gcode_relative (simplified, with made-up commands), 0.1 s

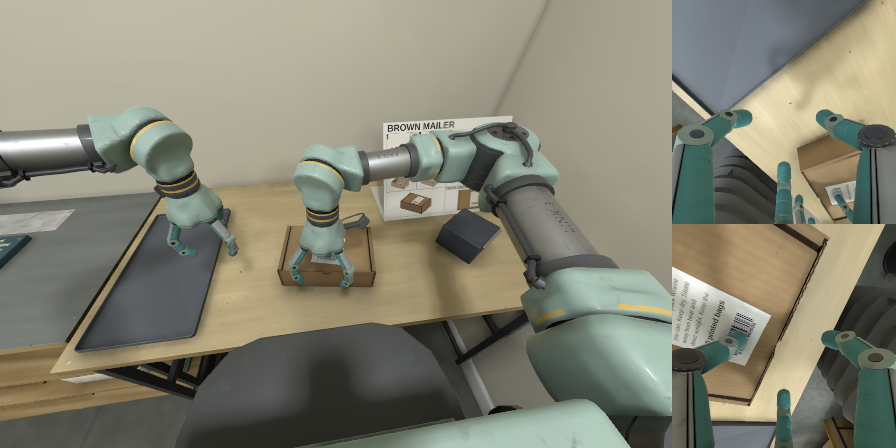R 386 -20 92, -13 3 -99, -96 26 13, 95, tips 0 -55 146, 48 27 147, -48 28 147. L 461 216 140, 0 0 -100, 99 -11 0, 81, tips 0 49 147, 42 -24 147, -42 -24 146. Base. Camera 105 -10 531, 69 -9 -72, -13 -99 0

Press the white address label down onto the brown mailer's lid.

T1 G91 G1 X-0.1 Y-0.9 Z-0.1 A0.0 B0.0 C0.0 S96.0
T2 G91 G1 X0.0 Y0.0 Z0.0 A0.0 B0.0 C0.0 S82.0
